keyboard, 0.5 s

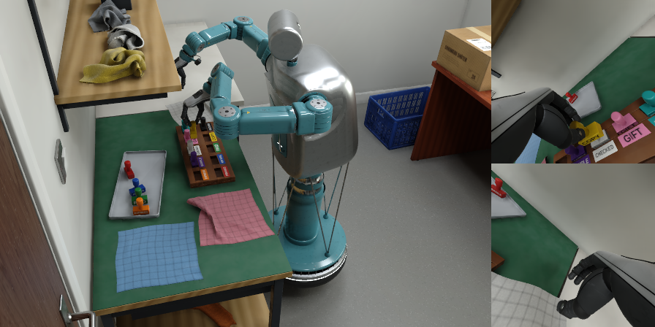R -306 964 1814, 0 100 0, -99 0 -16, 44, tips 15 17 125, 22 76 125, 4 77 125. L -198 951 1503, -9 99 -10, 91 12 40, 13, tips 16 -32 124, 21 -59 125, 4 -62 125. Base. Camera 1901, 1 61 79, 100 -1 0

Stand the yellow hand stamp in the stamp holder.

L> d39 f18 w61 q6 x13
